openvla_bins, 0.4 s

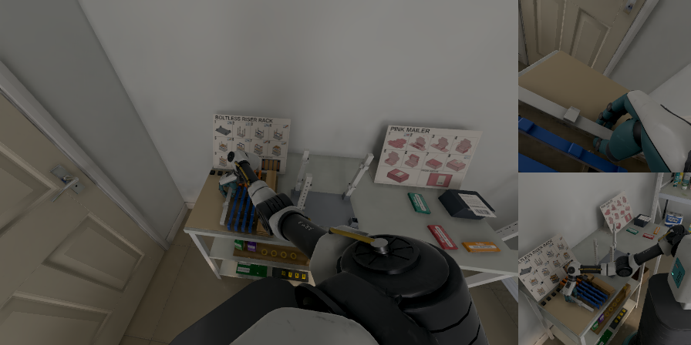R -151 110 855, -2 82 58, -99 -9 9, 14, tips 14 28 125, 24 57 126, 6 58 125, -10 40 59, -21 40 53. Base. Camera 711, 0 -70 -71

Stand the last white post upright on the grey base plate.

131 108 111 129 130 128 0 128 128 128 128 127 128 128 128 129 127 129 126 128 129 127 128 128 128
